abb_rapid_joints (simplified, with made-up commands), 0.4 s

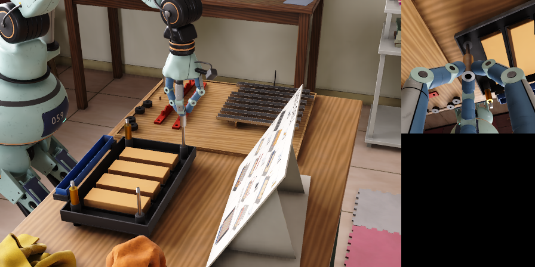R joints 19 33 72 3 66 120, 542 -193 946, 0 -1 -100, -77 -64 1, 11, tips 0 -13 146, 11 6 146, -12 7 146. Torso joints 211. Base. Camera 1011 -1388 1585, -29 82 -48, 94 33 -1
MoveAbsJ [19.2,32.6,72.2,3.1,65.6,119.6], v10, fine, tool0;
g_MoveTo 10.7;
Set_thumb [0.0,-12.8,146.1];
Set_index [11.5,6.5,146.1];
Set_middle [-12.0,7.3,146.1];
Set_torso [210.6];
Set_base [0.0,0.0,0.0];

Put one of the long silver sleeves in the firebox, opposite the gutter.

MoveAbsJ [19.2,33.6,72.5,3.3,64.7,119.6], v40, fine, tool0;
g_MoveTo 0.0;
Set_thumb [0.0,-0.8,140.1];
Set_index [-4.4,-0.8,137.1];
Set_middle [3.4,-1.5,136.7];
Set_base [-0.2,0.0,0.0];
